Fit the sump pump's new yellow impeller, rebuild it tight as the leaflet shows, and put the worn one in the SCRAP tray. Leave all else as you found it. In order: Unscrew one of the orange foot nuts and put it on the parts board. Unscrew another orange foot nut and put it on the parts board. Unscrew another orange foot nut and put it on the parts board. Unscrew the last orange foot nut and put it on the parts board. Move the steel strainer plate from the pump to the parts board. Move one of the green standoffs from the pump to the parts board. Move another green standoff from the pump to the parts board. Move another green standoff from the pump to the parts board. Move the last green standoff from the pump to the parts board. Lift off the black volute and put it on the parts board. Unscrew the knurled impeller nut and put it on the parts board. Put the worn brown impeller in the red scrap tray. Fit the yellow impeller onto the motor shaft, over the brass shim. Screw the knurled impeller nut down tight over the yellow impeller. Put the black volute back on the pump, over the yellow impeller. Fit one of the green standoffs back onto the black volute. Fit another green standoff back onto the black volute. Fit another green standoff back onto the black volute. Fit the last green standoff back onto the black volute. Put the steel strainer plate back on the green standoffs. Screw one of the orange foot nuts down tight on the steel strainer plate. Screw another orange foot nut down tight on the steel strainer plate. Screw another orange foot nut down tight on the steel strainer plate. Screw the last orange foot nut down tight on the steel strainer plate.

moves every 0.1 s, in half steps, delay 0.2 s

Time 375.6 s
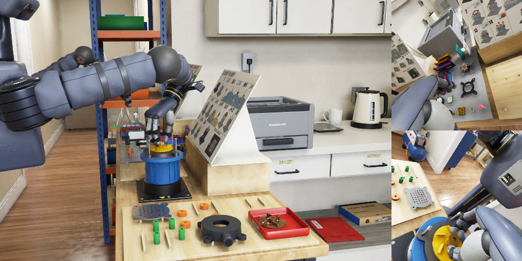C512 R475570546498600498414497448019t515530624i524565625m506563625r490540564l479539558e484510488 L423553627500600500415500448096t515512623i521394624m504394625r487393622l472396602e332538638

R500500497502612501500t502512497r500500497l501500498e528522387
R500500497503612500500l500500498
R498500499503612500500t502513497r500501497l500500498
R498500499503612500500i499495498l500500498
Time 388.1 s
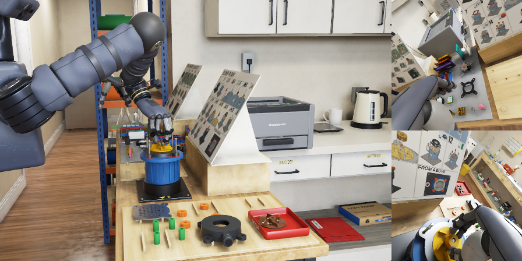C512 R475567546504600497576496435018t511529624i524563625m506563625r490543556l478542551e472487492 L423553627500600500415500448096t515512623i521394624m504394625r487393622l472396602e333538638

R497476500t503492500i500508500m500508500r500498506l501498505
R500480500t504495500r500499504l500499504
R502488501r500499506l500499503
R500496500r500499505l501498503
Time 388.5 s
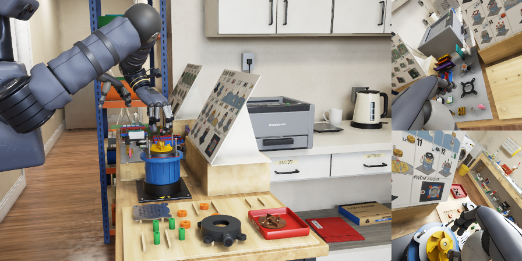C512 R475559546503600498575496434036t513521624i524572625m506572625r490541560l478540554e470484491 L423553627500600500415500448096t515512623i521394624m504394625r487393622l472396602e333538638

Rr500498503l501499503
Rr500500502
Rt501492500i497509500m498509500r500495504l500501502
Rt501476500i497520500m498519500r500500509
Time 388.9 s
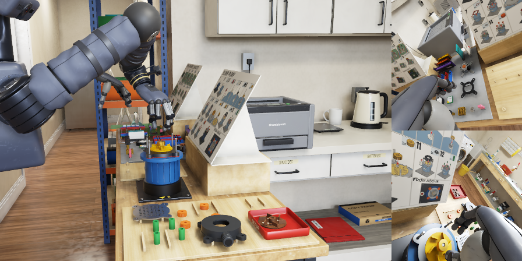C512 R475558546503600497575496434038t514520624i524573625m506573626r490540565l479538558e470484491 L423553627500600500415500448096t515512623i521394624m504394625r487393622l472396602e333538638

Rt501473500i498520500m498524502r499503513
Rt500478498i499514499m499524499r498504513
Rt500487498i500510499m500520498r499506513
Ri500508499r499508513
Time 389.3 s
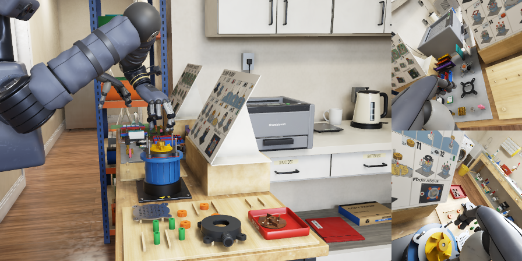C512 R475558546503600497575496434084t515495625i521593625m504596627r490540577l479539559e470484491 L423553627500600500415500448096t515512623i521394624m504394625r487393622l472396602e332538638

Ri500506499r500510512
Ri500506499r499511511
Ri500505499r499513511
Ri500505499r500514509
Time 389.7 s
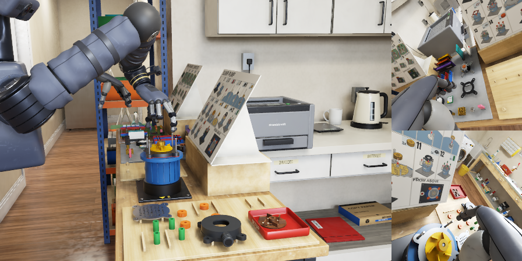C512 R475558546503600497575496434096t515487623i521603624m504611625r488550594l479539559e470484491 L423553627500600500415500448096t515512623i521394624m504394625r487393622l472396602e332538638

Ri500505498r500516508
Rr500516507
Rr500512506
R503498497r500509505
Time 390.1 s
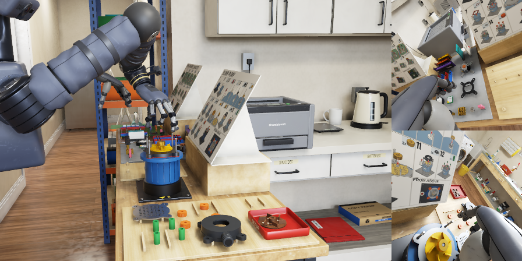C512 R475558546503600497575496434096t515486622i521609623m504611625r488569606l479539559e470484491 L423553627500600500415500448096t515512623i521394624m504394625r487393622l472396602e332538638

R506490487500494500500r500507504
R516482469500486500500r500507504
R533482436502482501500r500506504
R547486404502478501500r500506503e526488380
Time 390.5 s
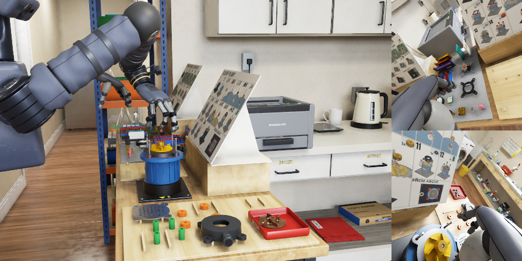C512 R476557544504600497578496437096t515486622i521607624m504611625r488582613l479539559e471482486 L423553627500600500415500448096t515512623i521394624m504394625r487393622l472396602e332538638

R557492386502474501500r500507503e522496356
R561496379499472502500r500507502e515514343
R561500379499470502500r500507502e506532335
R558504382500470500500r500507502e493550332
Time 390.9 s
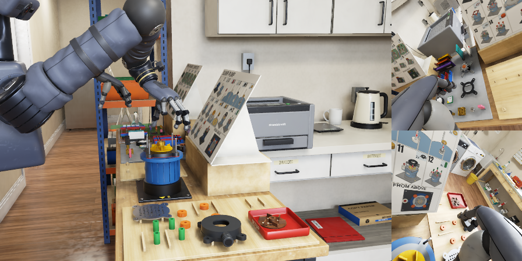C512 R486554522503600499588497452096t515486623i521607624m504611625r488591618l479539559e476483455 L423553627500600500415500448096t515512623i521394624m504394625r487393622l472396602e332538638

R558514382500470500500r500507502e479570333
R560524383499468502500r499507501
R559538387499468502500r499507500e459632350
R554554393500468500500r499508500e447658368
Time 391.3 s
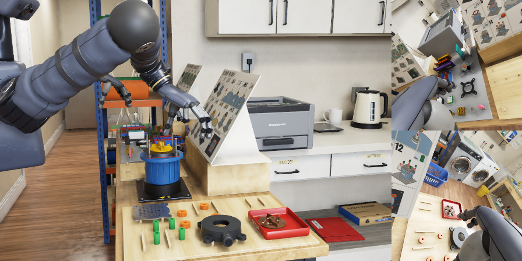C512 R499556496502600500597498474096t515486623i521607624m504611625r488601621l479539559e471498418 L423553627500600500415500448096t515512623i521394624m504394625r487393622l472396602e332538638

R549576402500470500500r500507500e433640396
R544592414500472500500
R532606438500474500500
R519614459500476500500
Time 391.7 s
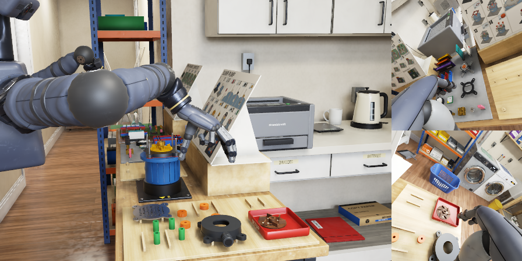C512 R510570474501600500600499498096t515486623i521607624m504611625r487611621l479539559e457527395 L423553627500600500415500448096t515512623i521394624m504394625r487393622l472396602e332538638

R511596478500480500500
R505570491500486500500
R501546498500492500500
R500532500500496500500
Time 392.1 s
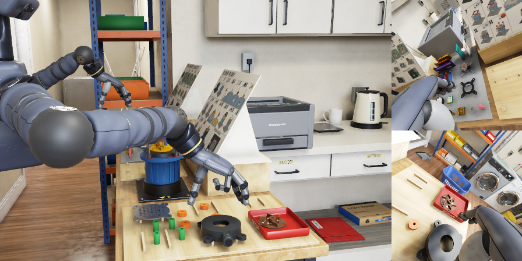C512 R514592465500600500599500515096t515486623i521607624m504611625r487611621l479539559e451533391 L423553627500600500415500448096t515512623i521394624m504394625r487393622l472396602e332538638

R499516502
hold
R500500500
hold
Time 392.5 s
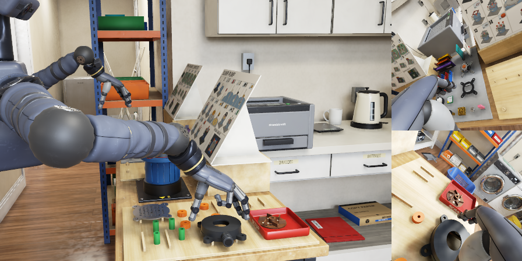C512 R514598465500600500598500518096t515486623i521607624m504611625r487611621l479539559e451533391 L423553627500600500415500448096t515512623i521394624m504394625r487393622l472396602e332538638

R502502501
R503514503500504500500
R503526505500508500500
R503528505
R500524503
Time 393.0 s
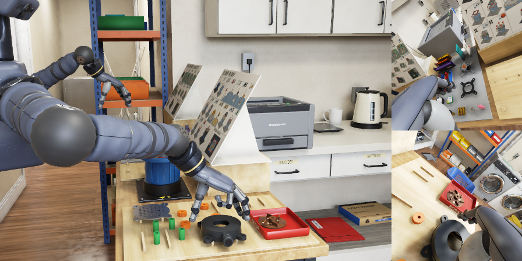C512 R515600466500600500599500516096t515486623i521607624m504611625r487611621l479539559e453531393 L423553627500600500415500448096t515512623i521394624m504394625r487393622l472396602e332538638

R500512500
hold
hold
hold
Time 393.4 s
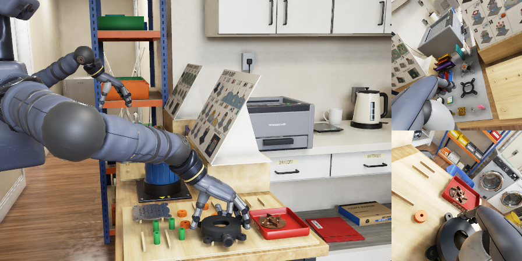C512 R515604466500600500599500514096t515486623i521607624m504611625r487611621l479539559e455531394 L423553627500600500415500448096t515512623i521394624m504394625r487393622l472396602e332538638

Rt499512502i501502499m500487502r500493501
Rt498519503i501500500r500489503
Rt498520502m500487502r500489502
Rt500522500m500487501r500492501
Rt499528499r500494500
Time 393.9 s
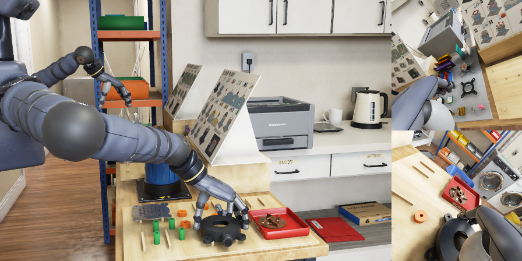C512 R515604466500600500599500514091t514498625i522605624m504603626r487603623l479539559e455531394 L423553627500600500415500448096t515512623i521394624m504394625r487393622l472396602e332538638

Rt498533498i500506498r500491501
Rt496534497m500486501r501488501
Rr501487502
Rt496534496
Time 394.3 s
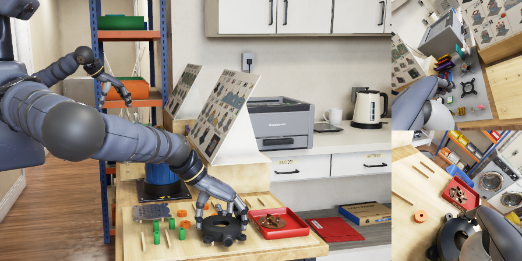C512 R515604466500600500599500514089t515502625i522608623m503605626r486601622l479539559e455531394 L423553627500600500415500448096t515512623i521394624m504394625r487393622l472396602e332538638

hold
hold
hold
R500478500
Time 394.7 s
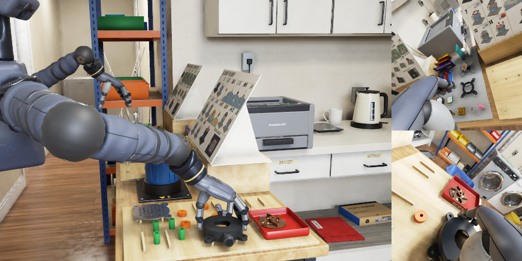C512 R515604466500600500599500514089t514504625i522609623m503606626r485603622l479539559e455531394 L423553627500600500415500448096t515512623i521394624m504394625r487393622l472396602e332538638

R499456502
R497456500
R497462500
R499448504
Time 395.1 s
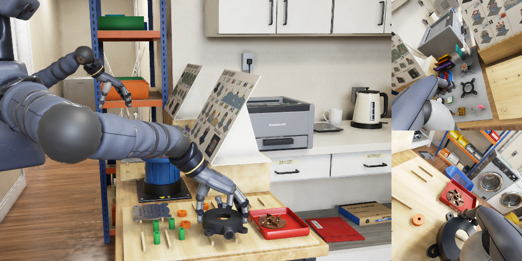C512 R515597466500600500599500514089t514504625i522609623m503606626r485603622l479539559e453532392 L423553627500600500415500448096t515512623i521394624m504394625r487393622l472396602e332538638

R497426510
R489402522
R480388536500498500500
R469394558
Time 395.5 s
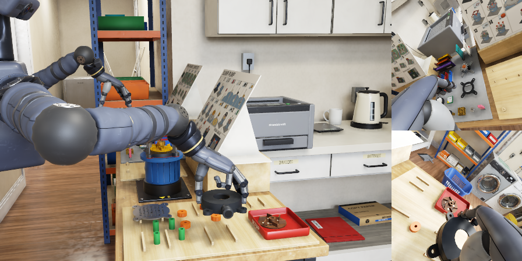C512 R514581469500600501599500514089t514504625i522609623m503607626r485603622l479539559e453531392 L423553627500600500415500448096t515512623i521394624m504394625r487393622l472396602e332538638

R461406574
R453424589497498500500
R447440599499496502500e569442577
R444458607e568442589
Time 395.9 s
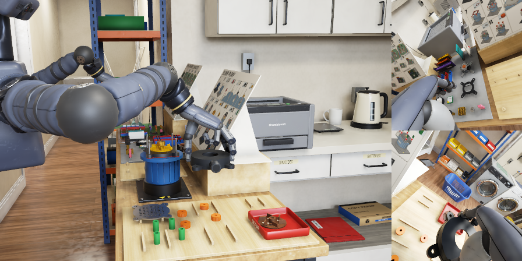C512 R506561484501600500599499516089t514504625i522609623m503607626r485603622l479539559e463521401 L423553627500600500415500448096t515512623i521394624m504394625r487393622l472396602e332538638

R442472611500498500500e564436601
R441482613e556436613
R441490613500498500500e546440623
R440496611e532442629
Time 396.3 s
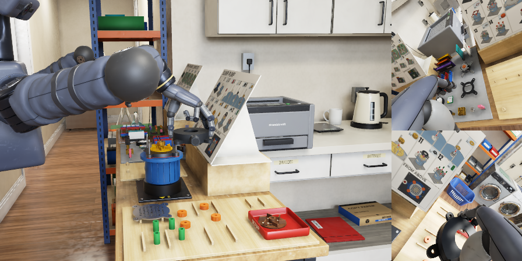C512 R493554508501600500598499517089t514504625i522609623m503607626r485603622l479539559e478507423 L423553627500600500415500448096t515512623i521394624m504394625r487393622l472396602e332538638

R440500611500498500500e522452634
R440504611501496498500e511464635
R442508608e502476630
R453514589502498501500e496492610
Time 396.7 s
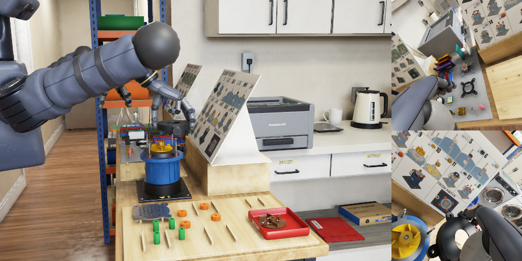C512 R481554533501600500598499519089t514504625i522609623m503607626r485603622l479539559e483497453 L423553627500600500415500448096t515512623i521394624m504394625r487393622l472396602e332538638

R466518565e495498577
R482518534
R495516509
R500510497
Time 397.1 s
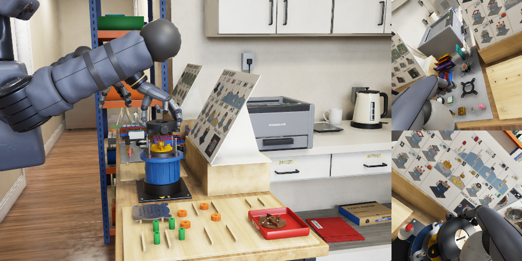C512 R473558549501600500598499520089t514504625i522609623m503607626r485603622l479539559e483496472 L423553627500600500415500448096t515512623i521394624m504394625r487393622l472396602e332538638

hold
hold
hold
R497502500
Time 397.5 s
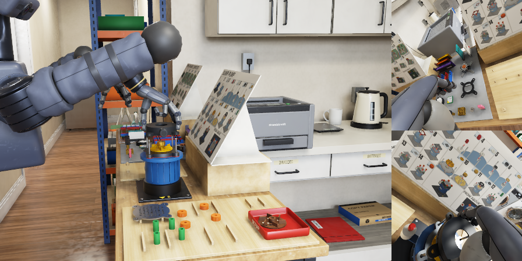C512 R473559548501600500598499520089t514504625i522609623m503607626r485603622l479539559e483496472 L423553627500600500415500448096t515512623i521394624m504394625r487393622l472396602e332538638

R497506500500500503500
R497508500
R500506500
R500504500
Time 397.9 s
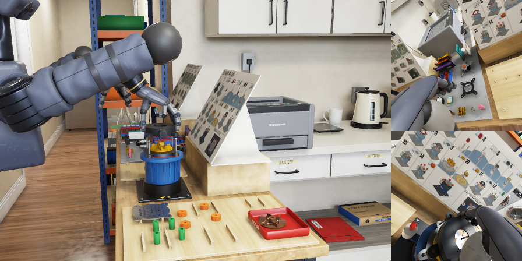C512 R472560549499600500598501520089t514504625i522609623m503607626r485603622l479539559e483497472 L423553627500600500415500448096t515512623i521394624m504394625r487393622l472396602e332538638

hold
hold
R498502499
R500504497
R501506498
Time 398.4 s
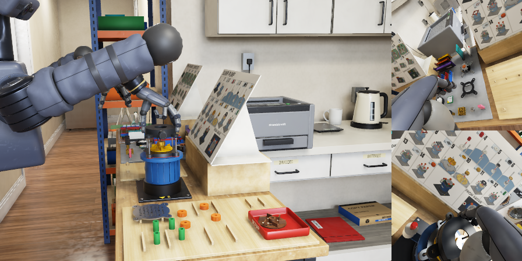C512 R472561549499600500598501520089t514504625i522609623m503607626r485603622l479539559e483498472 L423553627500600500415500448096t515512623i521394624m504394625r487393622l472396602e332538638

R500506500
R500508500
R500506500
R500504500
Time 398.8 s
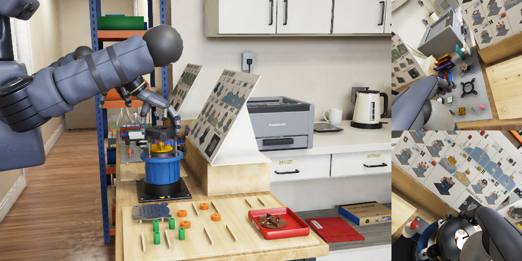C512 R472562548499600500598501520089t514504625i522609623m503607626r485603622l479539559e484499472 L423553627500600500415500448096t515512623i521394624m504394625r487393622l472396602e332538638

hold
hold
hold
R498512499
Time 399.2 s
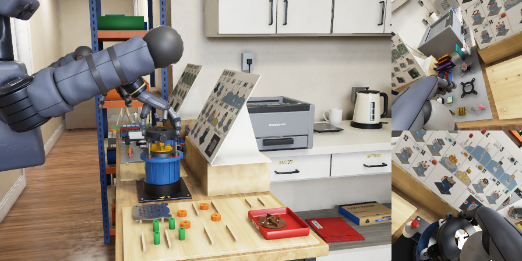C512 R472563548499600500598501520089t514504625i522609623m503607626r485603622l479539559e484499472 L423553627500600500415500448096t515512623i521394624m504394625r487393622l472396602e332538638

R498526499
R500532500
R500530500
R500530500
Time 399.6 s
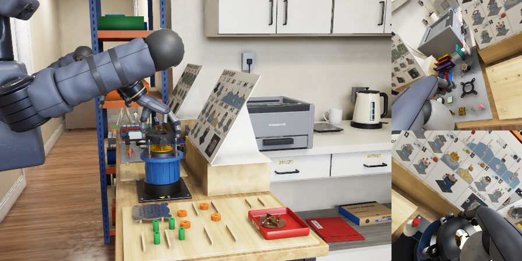C512 R472568548499600500598501520089t514504625i522609623m503607626r485603622l479539559e485501473 L423553627500600500415500448096t515512623i521394624m504394625r487393622l472396602e332538638

R498528499
R500516500
hold
hold
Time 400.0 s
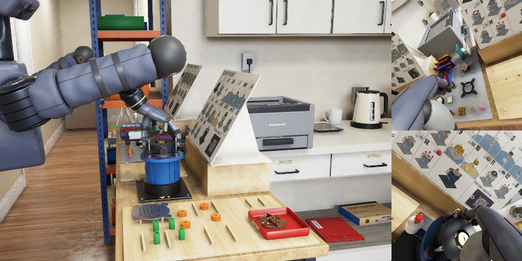C512 R472573548499600500598500520089t514504625i522609623m503607626r485603622l479539559e486504474 L423553627500600500415500448096t515512623i521394624m504394625r487393622l472396602e332538638

Rt501505501i500502499m500504500r499507499
Rt506490500m500507499r499509498
Rt509493501m500508499r499511496
Rt509492500i500504498m500504499r500506498
R498502499t498487496i500505497m500498500r500499500
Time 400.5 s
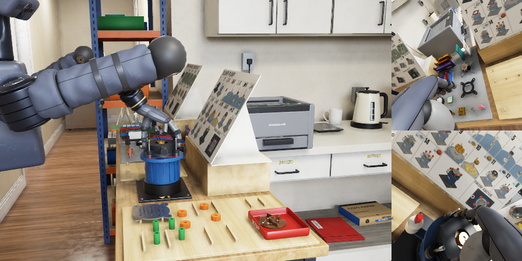C512 R472573548500600500598500520096t517500626i522609623m502612625r485611621l479539559e485504475 L423553627500600500415500448096t515512623i521394624m504394625r487393622l472396602e332538638

Rt493488496i500505498m500496501r500496502
R500500500t493492497i500503498
Rm500498500
Rt499500500i500501500m501499499r501500500
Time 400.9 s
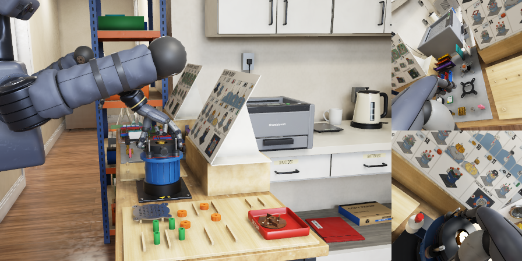C512 R472574548499600500598501520096t517486622i522612622m502612625r484612621l479539559e486505475 L423553627500600500415500448096t515512623i521394624m504394625r487393622l472396602e332538638

Ri500501499m501500499r502500499
hold
Rt500501500
R500494500
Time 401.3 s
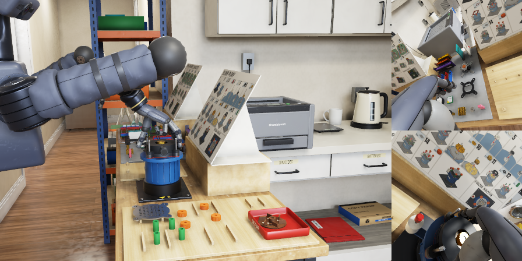C512 R472574548499600500598501520096t515485622i522611622m503611625r486611620l479539559e486505475 L423553627500600500415500448096t515512623i521394624m504394625r487393622l472396602e332538638

R500468500i500500501r501500500e493478496
R498442499e489462488
R498440499
R498452499m501501500
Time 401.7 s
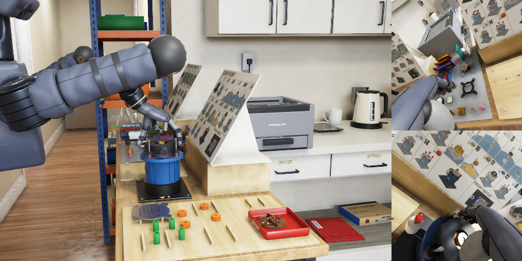C512 R472569548499600500598500520096t515486622i522612622m503611625r487611620l479539559e484500473 L423553627500600500415500448096t515512623i521394624m504394625r487393622l472396602e332538638

R500466500
R503476500
R502488501
hold
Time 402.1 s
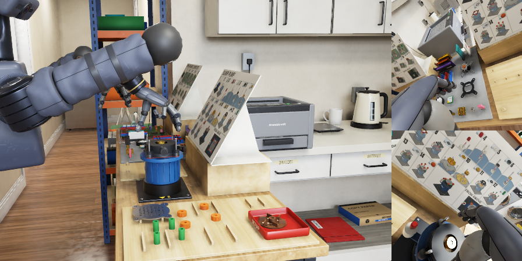C512 R472559548499600500598500520096t515486622i522611622m504611625r487611620l479539559e483497471 L423553627500600500415500448096t515512623i521394624m504394625r487393622l472396602e332538638

R498500499
hold
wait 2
Rt500502501i502495502m502495500r501453495
Rr502429464
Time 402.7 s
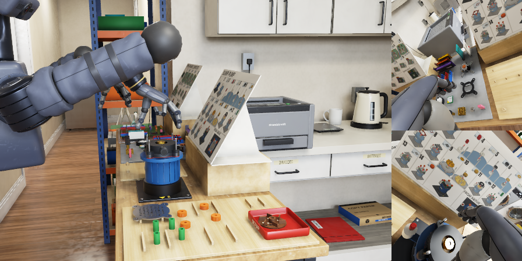C512 R472558548499600500598501520096t515486622i522611622m504612625r487611620l479539559e483496471 L423553627500600500415500448096t515512623i521394624m504394625r487393622l472396602e332538638

Rr502443448
hold
Rr501498483
Rr501499495
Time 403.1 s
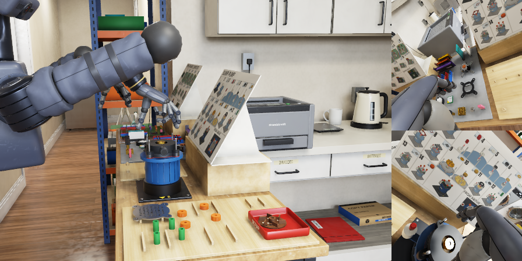C512 R472558548499600500598501520096t515488623i524606624m506607625r489540578l479539559e483496471 L423553627500600500415500448096t515512623i521394624m504394625r487393622l472396602e332538638

Rr501500498
Rr500500498
Rr500501497
Rr500500498
Rr500501499
hold
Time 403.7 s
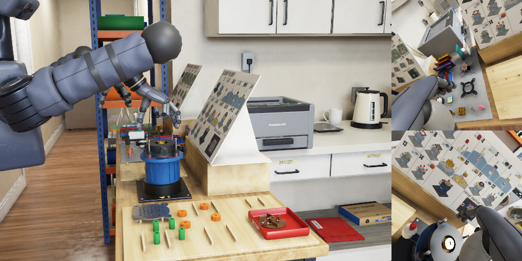C512 R472558548499600500598501520096t515488623i524606624m506607625r490540566l479539559e483496471 L423553627500600500415500448096t515512623i521394624m504394625r487393622l472396602e332538638

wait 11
R503492490498492499500t500508502i500493502m500495501
R508484475498482499500t500517502i500484502m500487501
R514482444500474500500t500515501i500485501m500487500
R522484412500466500500t500510500i500490500m500489500
R529490388500460500500t500509500i500491500m500488500e492534330
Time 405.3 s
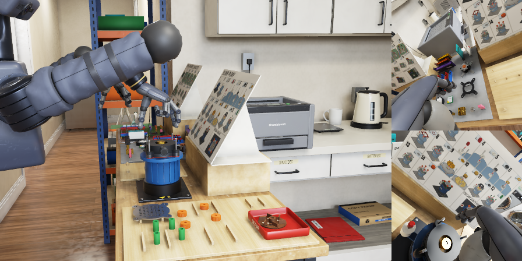C512 R473556545500600499596500529081t515500625i524594626m506597626r490540566l479539559e484497461 L423553627500600500415500448096t515512623i521394624m504394625r487393622l472396602e332538638

R531494380500456500500t500512500i500490500m500488500e471550315
R530498378499454502500t500511500i500490500m500488500e449570313
R530502378499452502500t500509500i500489500m500488500e425582326
R530506378500450500500t500509500m500489500
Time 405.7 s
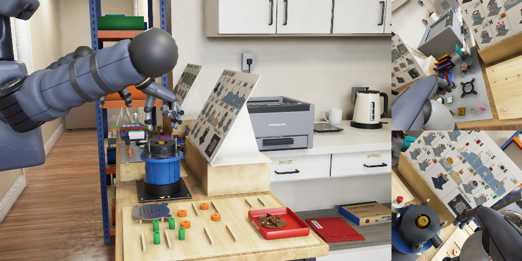C512 R479554520500600500582500557053t515513625i523581626m506582625r490540566l479539559e477508422 L423553627500600500415500448096t515512623i521394624m504394625r487393622l472396602e332538638

R530514378500448500500t500502500i500493500m500495500
R531526380500448500500t500504500m500497500
R532536385498448499500t500504499i500496499m500497499r500500499
R528552393498450499500t501514497i499493498m500493498r500500497l500500498
